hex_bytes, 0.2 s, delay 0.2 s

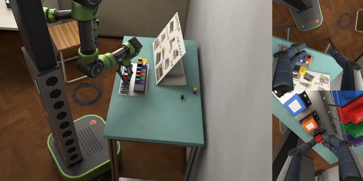R -65 1237 1266, 0 96 -28, 86 -14 -49, 11, tips 0 -9 146, 12 18 146, -12 21 147. L -251 1104 1469, 6 100 -5, -16 5 99, 61, tips 0 39 146, 12 -39 147, -12 -39 147. Base. Camera 1303, 0 73 68, 100 -1 0

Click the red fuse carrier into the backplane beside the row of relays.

81A7EC856800800800FFF800800800800800800800800800800800800800800800849800800800800800800800800800800800800
